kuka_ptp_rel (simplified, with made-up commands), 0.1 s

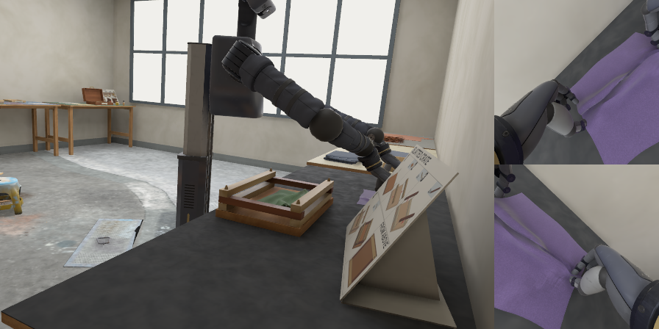R joints 57 23 -85 80 24 -70 86, 603 -100 817, -1 0 -100, 96 -27 -1, 0, tips 15 37 123, 17 53 124, 7 45 63, -10 43 56, -22 41 51. L joints 64 21 -85 56 65 -37 12, 686 102 835, 0 1 -100, -87 49 1, 22, tips 15 -21 124, 15 -73 126, 6 -44 74, -10 -40 66, -21 -39 59. Torso joints 760. Base. Camera 198 -1388 1160, -8 98 -19, 99 9 8

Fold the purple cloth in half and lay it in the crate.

L: PTP_REL {A1 -0.39, A2 -0.05, A3 0.09, A4 -0.32, A5 0.28, A6 0.27, A7 -0.42}
L: GRIP(17.9)
L: SET_thumb({thumb_x 0.5, thumb_y -1.2, thumb_z -0.1})
